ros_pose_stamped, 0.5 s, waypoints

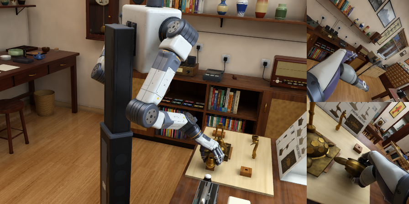R 264 -265 52, 12 -12 -98, 71 -68 17, 46, tips 15 18 124, 21 80 125, 4 80 125, -13 79 122, -28 90 109. L 265 491 533, 79 -59 -14, -60 -80 -4, 96, tips 15 12 123, 21 -106 124, 4 -106 125, -13 -107 122, -28 -104 102. Base. Camera -566 -1277 782, 42 84 -34, 90 -43 6
right_pose: {position: {x: 0.2645, y: -0.2645, z: 0.0519}, orientation: {x: 0.916, y: 0.391, z: 0.032, w: 0.081}}
right_gripper: {position: 0.0464}
right_thumb: {thumb_x: 0.0153, thumb_y: 0.0184, thumb_z: 0.1240}
right_index: {index_x: 0.0209, index_y: 0.0801, index_z: 0.1254}
right_middle: {middle_x: 0.0041, middle_y: 0.0796, middle_z: 0.1253}
right_ring: {ring_x: -0.0126, ring_y: 0.0793, ring_z: 0.1216}
right_little: {little_x: -0.0277, little_y: 0.0897, little_z: 0.1090}
left_pose: {position: {x: 0.2654, y: 0.4911, z: 0.5325}, orientation: {x: 0.712, y: -0.252, z: 0.626, w: 0.194}}
left_gripper: {position: 0.0960}
left_thumb: {thumb_x: 0.0150, thumb_y: 0.0120, thumb_z: 0.1231}
left_index: {index_x: 0.0211, index_y: -0.1056, index_z: 0.1242}
left_middle: {middle_x: 0.0040, middle_y: -0.1062, middle_z: 0.1253}
left_ring: {ring_x: -0.0126, ring_y: -0.1069, ring_z: 0.1215}
left_little: {little_x: -0.0282, little_y: -0.1044, little_z: 0.1022}
base: {forward: 0.0000, left: 0.0000, turn_left: 0.000}

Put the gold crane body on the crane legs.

right_pose: {position: {x: 0.2654, y: -0.2649, z: 0.0750}, orientation: {x: 0.916, y: 0.391, z: 0.032, w: 0.082}}
right_gripper: {position: 0.0307}
right_thumb: {thumb_x: 0.0174, thumb_y: 0.0489, thumb_z: 0.1151}
right_index: {index_x: 0.0209, index_y: 0.0621, index_z: 0.1225}
right_middle: {middle_x: 0.0041, middle_y: 0.0696, middle_z: 0.1233}
right_ring: {ring_x: -0.0126, ring_y: 0.0753, ring_z: 0.1206}
right_little: {little_x: -0.0277, little_y: 0.0869, little_z: 0.1101}
left_pose: {position: {x: 0.2655, y: 0.4910, z: 0.5326}, orientation: {x: 0.712, y: -0.252, z: 0.626, w: 0.194}}
